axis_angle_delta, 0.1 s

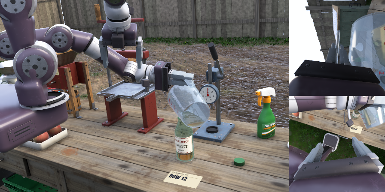R 294 -291 468, 26 25 -93, 46 -88 -11, 94. L 495 -414 361, 22 -97 -13, 18 17 -97, 14. Camera -445 -890 678, 77 55 -32, 55 -83 -11

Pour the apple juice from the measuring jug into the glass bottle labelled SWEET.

right position: 0.0 0.0 0.0; rotation: -0.70 -0.71 -0.02 0.1
left position: 0.0 0.2 0.1; rotation: -0.97 0.23 0.01 0.5; gripper: 0.0
